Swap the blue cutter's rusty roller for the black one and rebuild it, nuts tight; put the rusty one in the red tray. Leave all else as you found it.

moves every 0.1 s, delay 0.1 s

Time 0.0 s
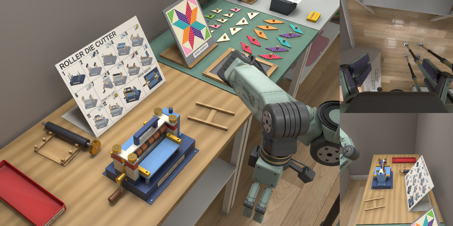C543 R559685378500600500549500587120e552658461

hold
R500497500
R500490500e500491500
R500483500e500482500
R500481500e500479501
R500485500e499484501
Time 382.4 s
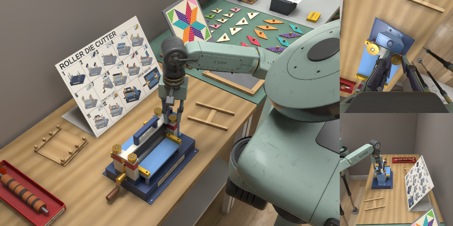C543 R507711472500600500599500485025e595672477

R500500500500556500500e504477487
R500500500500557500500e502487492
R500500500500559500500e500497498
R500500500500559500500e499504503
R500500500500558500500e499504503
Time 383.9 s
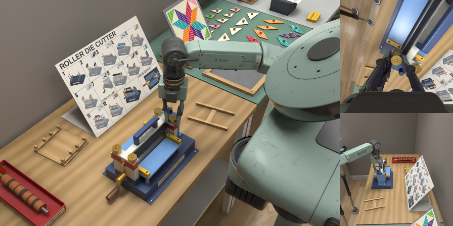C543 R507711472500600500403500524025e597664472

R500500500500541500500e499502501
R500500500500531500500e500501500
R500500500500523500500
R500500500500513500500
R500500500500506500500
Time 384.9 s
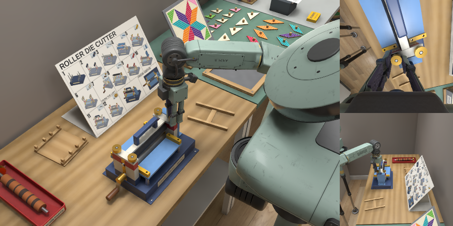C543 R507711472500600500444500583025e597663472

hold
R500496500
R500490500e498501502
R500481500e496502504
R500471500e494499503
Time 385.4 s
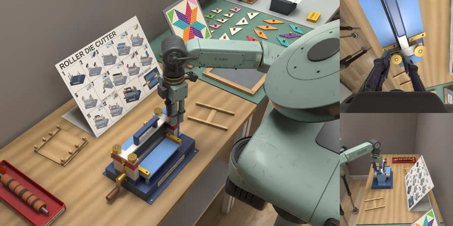C543 R507709472500600500445500584033e596663472

R500470500e493497502
R500476500e494496501
R500487500
hold
hold
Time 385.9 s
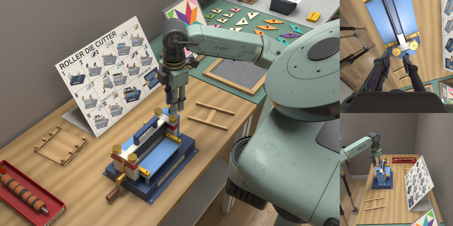C543 R507696472500600500445500584033e594661473

hold
hold
R502499498500496500540
R506498495500492500540
R510496490500487500540
R513495486500483500540
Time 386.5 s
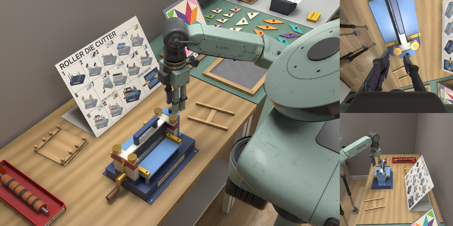C543 R508696471500600500442500582036e595662473

R517494482500478500540e514501492
R520493480500475500540e516500490
R520492478500473500540e514505494
R521492477499471500540e516503491
R521492478499472499538e516500489
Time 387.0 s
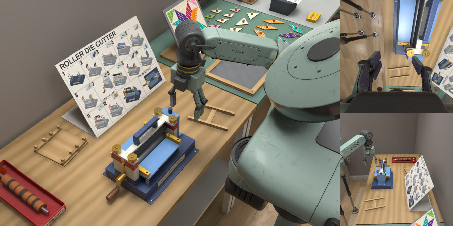C543 R518692461499600501413499549082e602664470

R520492479500473499500e516498487
R518494482500476499500e514498488
R516495484499480499500e514496487
R511496489499486500500e509498491
R507497493499491500500
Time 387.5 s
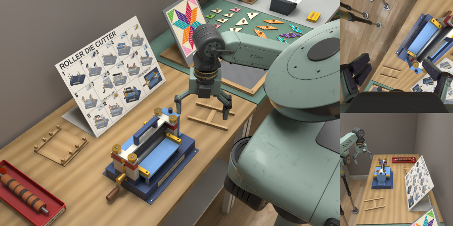C543 R529688451500600501400500503120e611663463

R503499497499496500500
hold
R500500499500500499500
hold
R499500500500500500500
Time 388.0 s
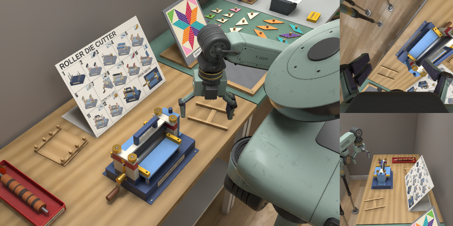C543 R531688448500600500400500495120e612664462

hold
R500500501
hold
hold
hold
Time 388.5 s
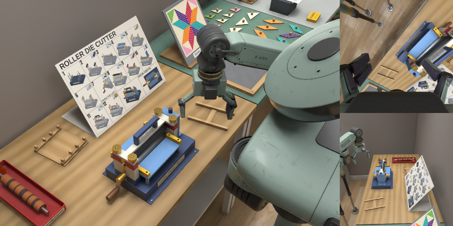C543 R531688449500600500400500494120e612664462

hold
hold
hold
hold
hold
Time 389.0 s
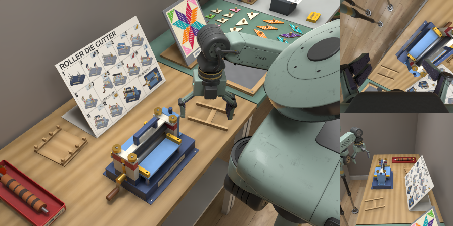C543 R531688449500600500400500495120e612664462

hold
hold
hold
hold
hold
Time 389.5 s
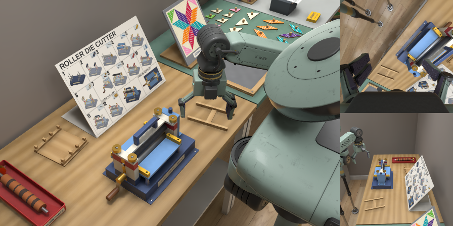C543 R531688449500600500400500495120e612664462

done
